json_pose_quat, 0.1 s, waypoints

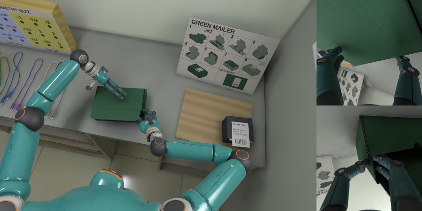R 486 -113 924, 84 32 -44, -28 95 16, 0, tips 0 -5 141, 12 9 145, -12 9 144. L 586 18 931, -16 -52 -84, 66 58 -48, 125, tips 0 72 146, 12 -70 147, -12 -70 147. Base. Camera 84 -167 1855, 42 -2 -91, 1 -100 3
{"right": {"position": [0.486, -0.113, 0.924], "rotation": [0.507, -0.079, 0.846, 0.142], "gripper": 0.000, "thumb": [0.000, -0.005, 0.141], "index": [0.012, 0.009, 0.145], "middle": [-0.012, 0.009, 0.144]}, "left": {"position": [0.586, 0.018, 0.931], "rotation": [0.024, 0.363, 0.888, -0.282], "gripper": 0.125, "thumb": [0.000, 0.072, 0.146], "index": [0.012, -0.070, 0.147], "middle": [-0.012, -0.070, 0.147]}, "base": [0.000, 0.000, 0.000]}

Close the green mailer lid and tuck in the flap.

{"right": {"position": [0.486, -0.115, 0.922], "rotation": [0.497, -0.095, 0.845, 0.172], "thumb": [0.000, -0.003, 0.140], "index": [0.012, 0.006, 0.143], "middle": [-0.012, 0.007, 0.143]}, "left": {"position": [0.584, 0.019, 0.929], "rotation": [0.019, 0.372, 0.891, -0.260], "gripper": 0.126, "thumb": [0.000, 0.071, 0.145], "index": [0.012, -0.070, 0.146], "middle": [-0.012, -0.071, 0.147]}}
